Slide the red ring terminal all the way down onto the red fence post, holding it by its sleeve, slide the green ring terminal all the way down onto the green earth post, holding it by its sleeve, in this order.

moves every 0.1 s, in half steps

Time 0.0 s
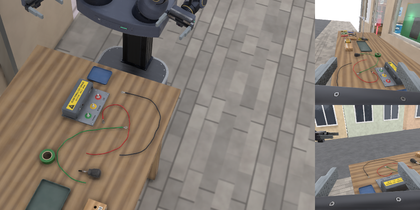C555 R409821595581507442442499418110e387757672 L533822571443507418418498557110e549744637

R500498502 L500500502
L500506500504500500500
L498516496508502500494
R502500502 L492532490516506499500
L487550485526508499490
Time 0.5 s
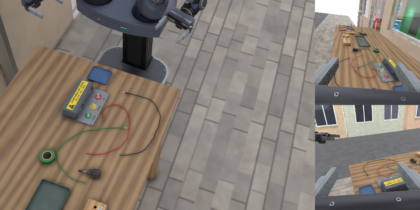C555 R409821595581507442442499419110e387757672 L532827570441514421419494559100e550745636

L483562483532510499500
L483568483536512496495
L481574479538512496500
L481576477540510494494
L479576477540508492500
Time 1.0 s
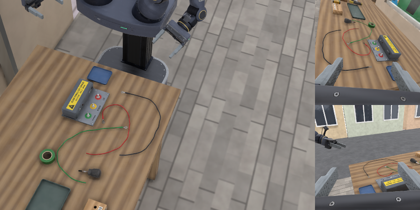C555 R409821595581507442442499419110e387757672 L527846564435540435425476561089e558748629

R500498502 L479578475538508490493
L475582469538506488500
L474582463537504484493
L470582457535500478500
L468580449531496475491
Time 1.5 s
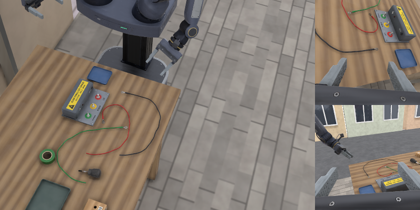C555 R409821595581507442442499419110e387756672 L520867554440566455423468555068e564756614

L459574442527492473500
L451566434521490471492
L451546436513488473500e481536429
L458526452505488480500e512544451
L466510460499488484500e530548465
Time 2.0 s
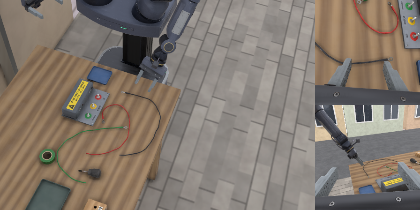C555 R409821595581507442442499419110e387756672 L508880539460582460413478544058e562766595

L468506459497488486492e518544463
L454506448493486484500e494546448
L429508439489480484493
L411504436483476487500
L405502440477476489493
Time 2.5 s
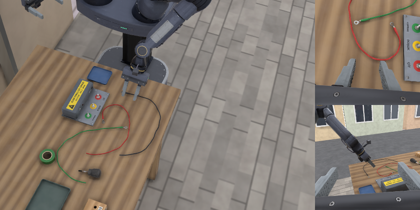C555 R409821595581507442442499419110e387756672 L491882525477582448405493530037e559779581

L404502448474476493500
L400502455472476497495
L402504458472476499500
L416510462474480499500
L441518471480486499500
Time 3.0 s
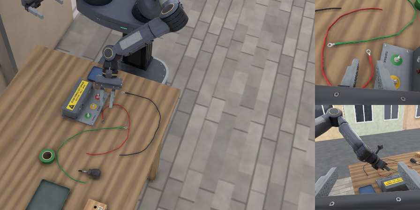C555 R409821595581507442442499419110e387756672 L469883514491570429401499512031e537795565

L473526479
L496522490
hold
hold
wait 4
L502498502
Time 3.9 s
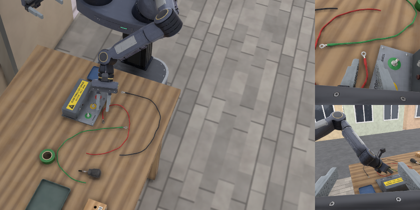C555 R409821595581507442442499419110e387756672 L466887511493567426400500510031e532800563

hold
hold
L504506492500502500484
L503516482
L505522478500502500500
L501524482
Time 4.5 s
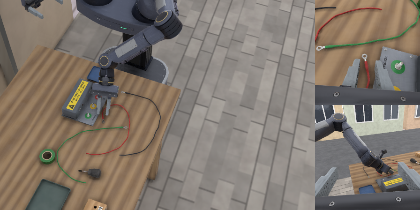C555 R409821595581507442442499418110e387756672 L466891508492567426401500511020e532803562

L501520486
L500516492
hold
L502502500
L502498502
L502498502500500500485
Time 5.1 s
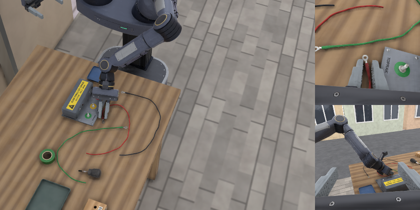C555 R409821595581507442442499418110e387756672 L466894506492567426401500511015e531806562

L500498502
hold
hold
hold
hold
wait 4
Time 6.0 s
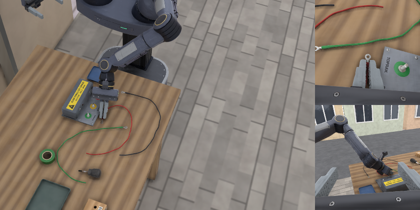C555 R409821595581507442442499418110e387756672 L466894506492567426401500511005e531806562

L502482504
L502464506500502500500
L500446510500506500500
L501440512500510500500
L499448516502518498500
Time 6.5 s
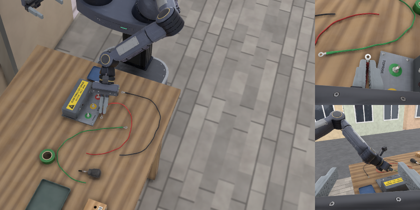C555 R409821595581507442442499418110e387756672 L466885508489567427401500515005e534798564

L499468516504524498500
L497484516504530498500
L497488518504536498500
L497490520504538498500
L499492520504538498500
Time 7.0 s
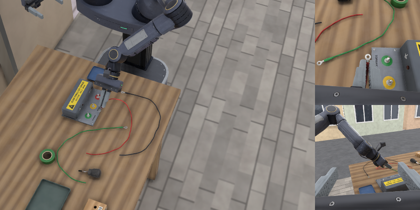C555 R409821595581507442442499418110e387756672 L465879512472570434409502541005e541791568

L497496520504540498500
L497498520504540496500
L497498522504540496500
L497498522506540496500
L497500524506540498500
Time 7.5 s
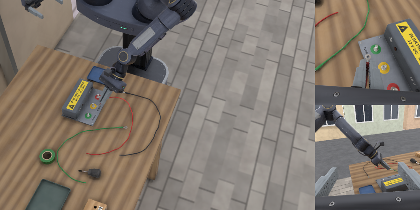C555 R409821595581507442442499418110e387756672 L464879517454573450429502570005e543783572

L497498522504538498500
L499498524504538496500
L499496526504538496500
L501496528506538494500
L505502532506538494500
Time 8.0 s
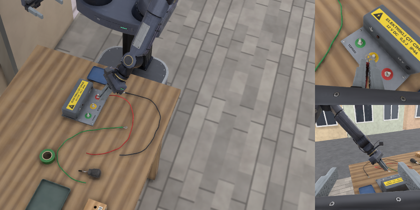C555 R409821595581507442442499419110e387756672 L464879522443576469454502589005e526772579

L504504534506538492500
L506506538506538490500
L506506540506534490500
L506506538504528490500
L501508532504522492500
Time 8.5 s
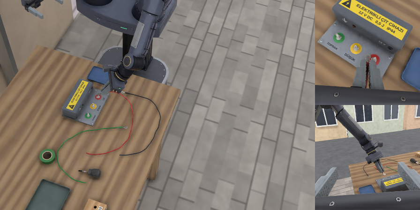C555 R409821595581507442442499418110e387756672 L465880532443582492486500599005e520771580

L499510524502516494500
L497516512502508496500
L494522506500504498500
L496516502
hold
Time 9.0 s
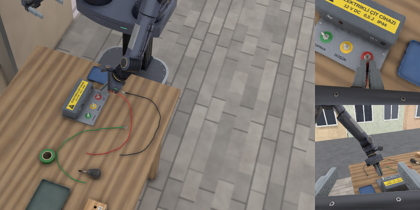C555 R409821595581507442442499418110e387756672 L464885535446584498494499600005e518773579

L500498502
hold
hold
hold
L500504502
L498506502
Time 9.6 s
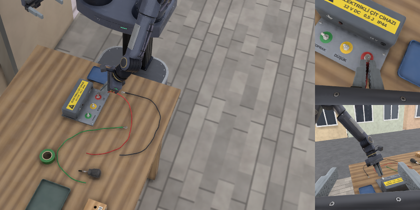C555 R409821595581507442442499418110e387756672 L463885535446584498494499600005e518773578

L498508500
L500506500
L502504502
L504502502
L504502502
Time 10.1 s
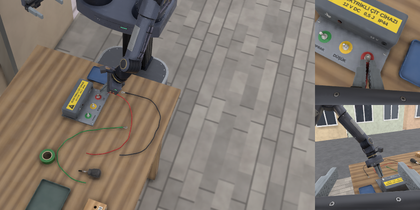C555 R409821595581507442442499418110e387756672 L463886535446584498494499600005e518774577

L504504502
L504506502
L504510502
L502512502
L502516502
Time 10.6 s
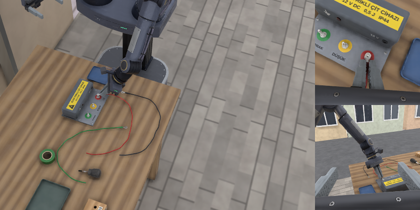C555 R409821595581507442442499418110e387756672 L464889535446584498494499600005e518776576

L500516502500500496500
L500516502502500494500
L500514502502500490500
L502510500499500488500
L502506500
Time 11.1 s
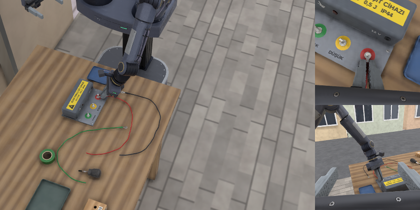C555 R409821595581507442442499418110e387756672 L463893535451587498494499600005e513777576

L502502500500500496500
hold
hold
L500500502500500500512
hold
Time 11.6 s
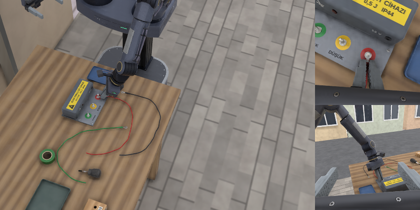C555 R409821595581507442442499418110e387756672 L463893535453588498494499600005e512777576

hold
hold
hold
hold
L506482502
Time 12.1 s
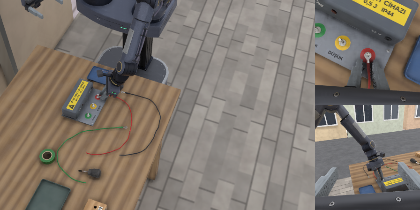C555 R409821595581507442442499418110e387756672 L463893535453588499494499600017e511777576

L512466499
L517448487
L521446469500498502504
L525456435498496502500
L530478411498494502506
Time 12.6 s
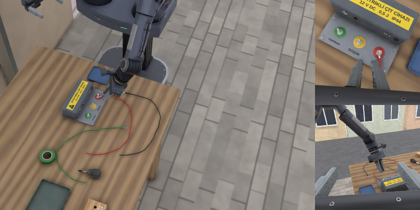C555 R409821595581507442442499418110e387756672 L468882526452588497492499600017e514773579

L542492402
L554498407500496502507
L566500413498494500500
L572502417
L569510429500496496500
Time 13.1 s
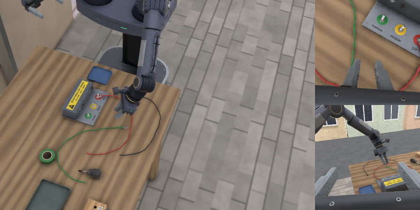C555 R409821595581507442442499419110e387756672 L481882504452587495489500599026e518784571

L561520443
L533526466
L507528488
L492518500
hold
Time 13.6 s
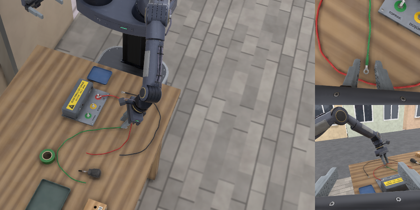C555 R409821595581507442442499419110e387756672 L488888496453588495488499599026e520794566

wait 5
L500498502
hold
hold
L494508500498500500496
L488520501498502500492
L484526501
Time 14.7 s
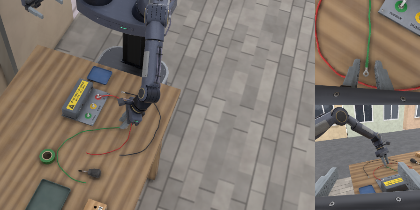C555 R409821595581507442442499418110e387756672 L487890496453588494488500599026e519795565

L488524501
L490518500500500500500
L494516500
hold
L500504502
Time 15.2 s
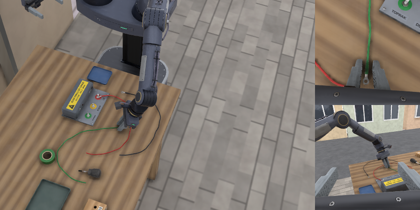C555 R409821595581507442442499418110e387756672 L484895496453588495488500599018e518799564

L500498502
L500498502500500500482
hold
hold
hold
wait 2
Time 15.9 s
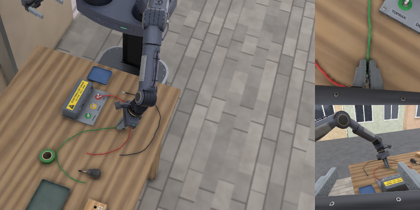C555 R409821595581507442442499418110e387756672 L484895496453588495488500599005e518799564

L498484502
L492466504
L484446505500496500500
L478438507500490500500
L472446505498482502500
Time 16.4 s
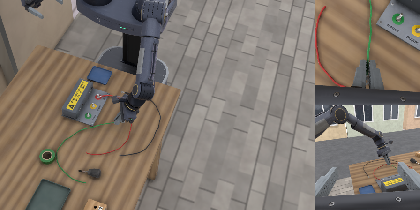C555 R409821595581507442442499418110e387756672 L481884496453588492484500599005e516792567

L468466505496472504500
L466482506496466506500
L466490504496462506500
L468494503496462506500
L470494503496462506500
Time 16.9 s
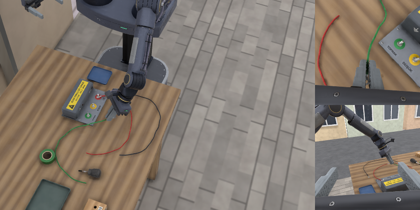C555 R409821595581507442442499418110e387756672 L472881497454585475455501589005e512783572

L468496505496462506500
L466496506496462506500
L464496506496462506500
L462496506494462506500
L456498508492464506500
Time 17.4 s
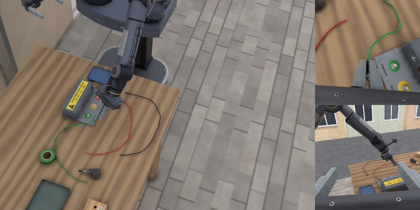C555 R409821595581507442442499418110e387756672 L463880498461582457427501569005e503779578

L452498510492464506500
L443498513490466508500
L437500515490470508500
L447506512490478506500
L460512512492484504500
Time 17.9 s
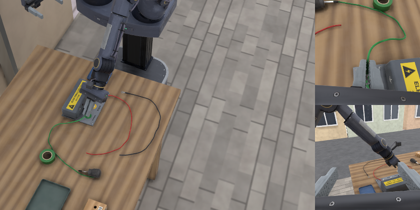C555 R409821595581507442442499418110e387756672 L449881501469575442412500548005e490779584

L482518511
L494520510498496502500
L504514506
hold
hold
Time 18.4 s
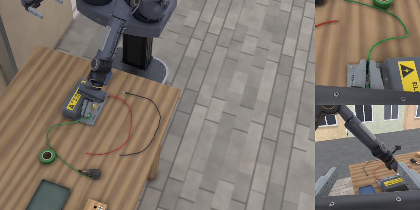C555 R409821595581507442442499418110e387756672 L447884502470574440411500545005e491781582

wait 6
L502502500
L502504500
L502506500
L500506502
hold
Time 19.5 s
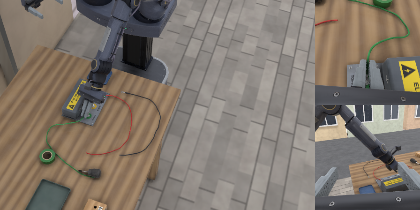C555 R409821595581507442442499418110e387756672 L447886502470574441411500545005e491782581

L502506500
L504512500506500498500
L504510500510500496500
L502504500
L500504500
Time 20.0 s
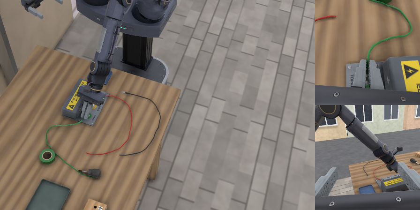C555 R409821595581507442442499419110e387756672 L447888502471577444411500546005e483785585

L502510502
L502514502500500500500
L502514502
L502512502
L502510502
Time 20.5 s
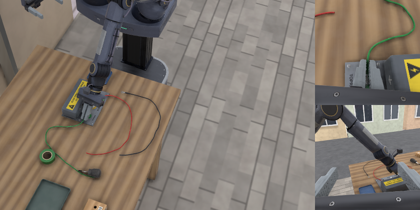C555 R409821595581507442442499418110e387756672 L447891502471578444411500545005e484787583

L502508502
hold
hold
hold
L504500500500500500512
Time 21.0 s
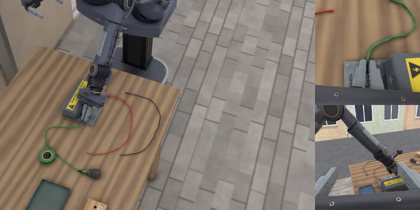C555 R409821595581507442442499418110e387756672 L447892502471578444411500545005e484787582

hold
hold
hold
hold
hold
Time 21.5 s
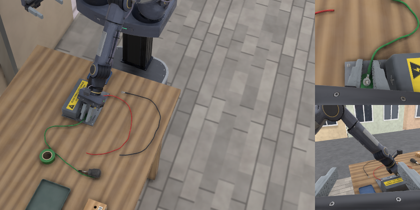C555 R409821595581507442442499418110e387756672 L447893502471578444411500545017e484788582

L502490504
L504476506
L507454512
L509436516
L513426527500500500513
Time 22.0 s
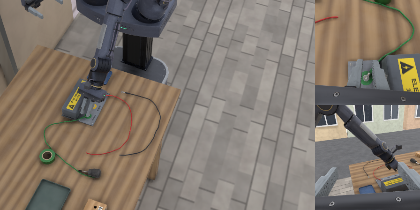C555 R409821595581507442442499418110e387756672 L448883504471578444411500546017e483781587

L520422539
L526424549500500500527
L530432553
L526444547500500500523
L520460535
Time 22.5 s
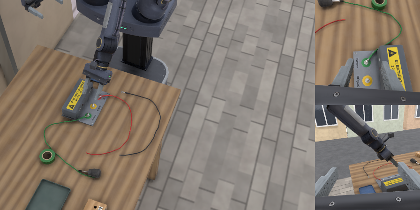C555 R409821595581507442442499418110e387756672 L454865516471577444411500546050e488765600

L513478521
L506490510
hold
hold
hold
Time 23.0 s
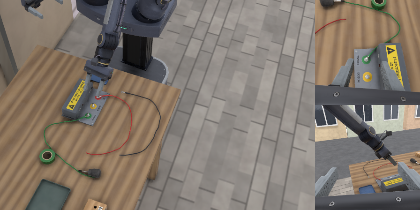C555 R409821595581507442442499418110e387756672 L455864517471578444411500546050e489762603

hold
hold
hold
hold
hold
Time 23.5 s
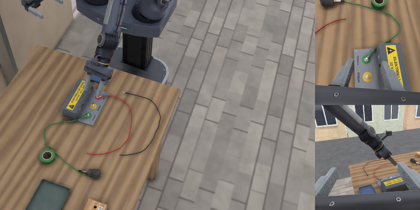C555 R409821595581507442442499418110e387756672 L455864517471578444411500546050e489762603

done
